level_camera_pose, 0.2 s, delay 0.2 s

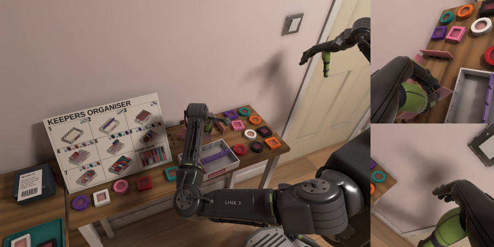R 540 543 909, 0 100 0, -54 0 84, 96, tips 15 -12 123, 21 106 124, 4 106 125, -13 107 122, -28 104 102. L 85 736 717, -1 100 0, -33 0 -94, 0, tips 15 -40 124, 24 -54 125, 6 -54 125, -10 -43 56, -22 -42 51. Base. Camera 1621, 0 69 73, 100 1 0
R635636477500600500446500584096t500500500i500500500m500500500r500500500l500500500 L521684429499600500467500406000t500500500i500500500m500500500r500500500l500500500 B500500500

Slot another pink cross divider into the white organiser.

L522684418500600500441500419000t501488496i499505498m500506497
